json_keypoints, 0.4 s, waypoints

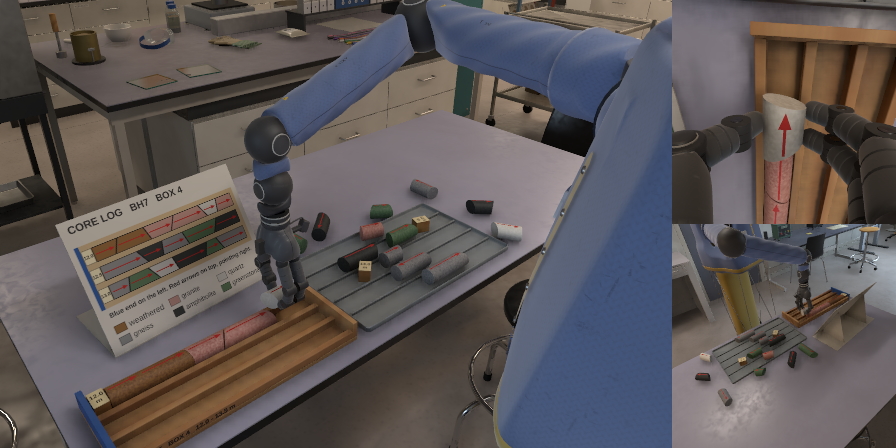R 702 -168 88, 1 -1 -100, -94 35 -1, 36, tips 0 -30 176, 15 28 178, -15 28 177. Base. Camera 102 650 857, 42 -75 -51, -87 -49 0
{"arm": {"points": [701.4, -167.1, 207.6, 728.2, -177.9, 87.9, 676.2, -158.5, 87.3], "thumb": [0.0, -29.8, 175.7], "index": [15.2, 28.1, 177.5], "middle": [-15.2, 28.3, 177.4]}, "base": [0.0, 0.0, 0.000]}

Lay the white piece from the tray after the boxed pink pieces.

{"arm": {"points": [703.7, -168.1, 190.0, 722.5, -174.5, 69.9, 684.5, -160.3, 70.1], "thumb": [0.0, -1.0, 164.1], "index": [15.2, 6.5, 169.9], "middle": [-15.2, 6.8, 169.8]}}
